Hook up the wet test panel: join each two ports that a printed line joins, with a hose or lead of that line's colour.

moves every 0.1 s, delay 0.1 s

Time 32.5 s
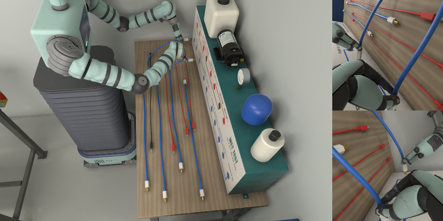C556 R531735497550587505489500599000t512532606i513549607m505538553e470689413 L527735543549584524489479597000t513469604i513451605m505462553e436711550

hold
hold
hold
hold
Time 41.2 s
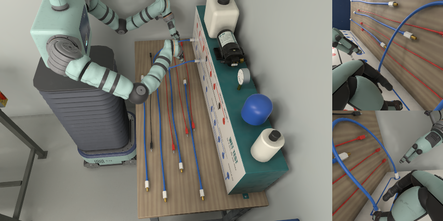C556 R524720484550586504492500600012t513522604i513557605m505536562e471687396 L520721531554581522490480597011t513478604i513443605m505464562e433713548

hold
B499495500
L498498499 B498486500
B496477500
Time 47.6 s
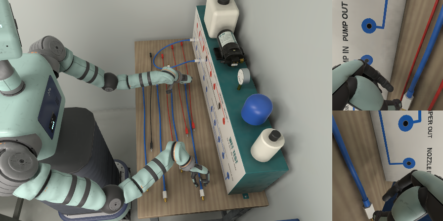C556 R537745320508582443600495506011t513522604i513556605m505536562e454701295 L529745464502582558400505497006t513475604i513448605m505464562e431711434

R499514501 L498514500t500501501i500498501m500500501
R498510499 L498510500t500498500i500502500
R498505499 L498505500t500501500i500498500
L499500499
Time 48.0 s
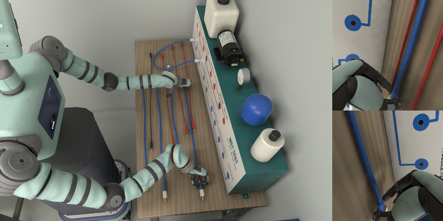C556 R537752320509582443600494507011t513522604i513556605m505536562e454701296 L528752464503582558400505497006t513474604i513447605m505464562e431711434

hold
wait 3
R499499500
L500498500
hold
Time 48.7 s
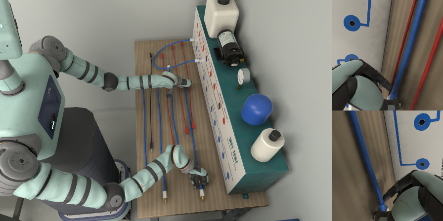C556 R538752320509582443600494507011t513522604i513556605m505536562e454701297 L529752464503582557400505497008t513475604i513446605m505464562e431711434

hold
hold
Rt500504500i500496500 Lt500496500i500502500
hold
Ri500496500 Lt500496500
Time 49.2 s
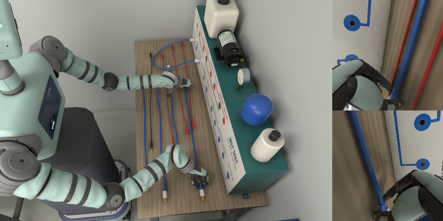C556 R538752320509582443600494507009t513524604i513555605m505536562e454701297 L529752464503582557400505497006t513474604i513447605m505464562e431711434

Rt500503500i500496500 Lt500496500i500502500
Rt500503500i500496500 Lt500496500i500502500
Rt500503500i500495500
Rt500503500i501495500 Lt500496500i500503500
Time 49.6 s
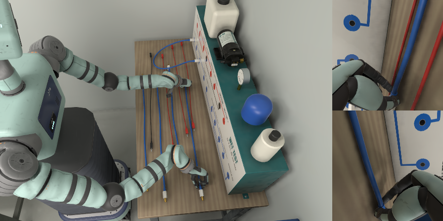C556 R538752320509582443600494507003t513528604i513550605m505536562e454701297 L529752464503582557400505497001t513470604i513448605m505464562e431711434

Rt499503500i500498500 Lt500499500i499500500
Rt500502500i501496499 Lt500495498i500504499m500500499
Rt500508498i501491497m500500498 Lt501491496i501508497m500500497
Rt501512496i502486495m500500497 Lt501491496i502509497
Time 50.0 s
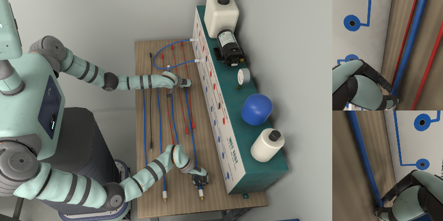C556 R538752320509582443600494507001t513529605i513548606m505536562e454701297 L529752464503582557400505497000t513468604i513449605m505463562e431711434

Rt501513496 Lt501490497i502510497m500500497
R498494500m500500497 L498494499m500500497
R497488500 L497488498t501489497
R494480501i502486495m500500497 L495479497t501489496m500500497e498501502
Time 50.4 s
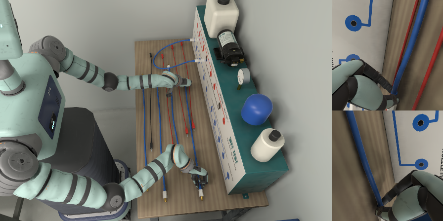C556 R537751320509582443600494507000t513530604i513548606m505537559e454701296 L529751464503582557400505497000t513468604i514450605m505463558e431711434

R491470503 L491469495i501511496e495502506
R491472503m500500497 L491472495m500500497e496502504
R495486501 L495486497t501489496
L499496499500499500500
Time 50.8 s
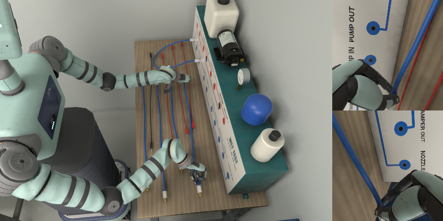C556 R534740321509582443600494507000t513529605i513547606m505537555e453702294 L526741462503582557400505497000t513467604i513450605m505463555e428713435

Rt501513496m500500498 Lm500499498
hold
hold
R480488501500496500500i503486495m500501499 L479488495500504500500
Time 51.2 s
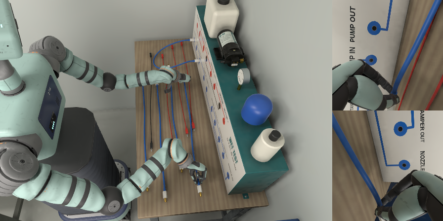C556 R535741321509582443600494507000t513529605i513547606m505537554e453702294 L526741462502582557400505496000t513467604i513450605m505462553e429713435

R461478501500492501500 L459478492500509500500
R455474500500491501500e478516476 L452474491500510500500
R456474501500491501500e480512480 L453474491500509501500
R461475503500491501500 L458474490500509501500e471509507
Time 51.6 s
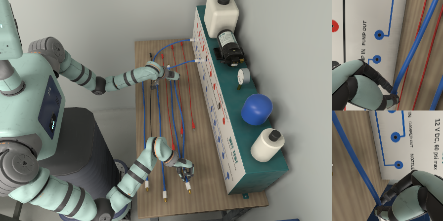C556 R517731322516582445598495521001t514529605i516547606m505538553e443709284 L507731458510582556401505510000t513467604i513450605m506462553e412721435

R467475506499490501500 L465474489500510501500e476506509
R479475510499488501500 L478476487500513502500
R491475514500485501500 L492477485500515502500
R500475518500483502500 L503475482500517502500
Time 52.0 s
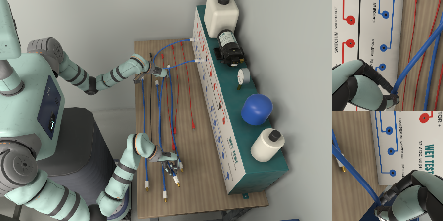C556 R508720327525582449592496539001t514529605i516547606m505538553e440710281 L498720453520582553405504530000t513467604i513450605m506462553e406723438

R505474520500483502500 L509473480500517501500
R507474521500483501500 L511473480500517501500
R507475520501484501500 L510475481500516501500
R504484512501491500500 L505484489500510500500
